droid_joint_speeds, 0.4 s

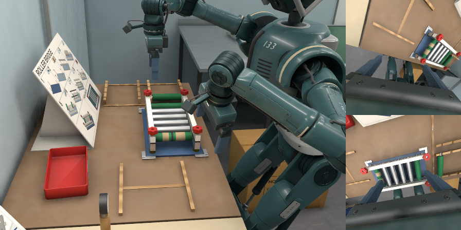R joints 110 18 -91 84 -71 97 -113, 468 -42 214, 0 0 -100, 0 -100 0, 110. L joints 47 79 -22 115 -67 102 -128, 355 328 185, 2 -39 -92, 24 -89 38, 110. Torso joints 351. Base. Camera 557 1135 647, -12 -88 -45, -99 12 3

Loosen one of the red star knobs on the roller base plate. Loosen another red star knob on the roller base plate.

[0.00, 0.00, 0.00, 0.00, 0.00, 0.00, 0.00, 0.00, 0.75, -0.51, -0.76, -0.10, -0.19, 0.13, 0.04, 0.00, 0.000, 0.000, 0.000, 0.000]
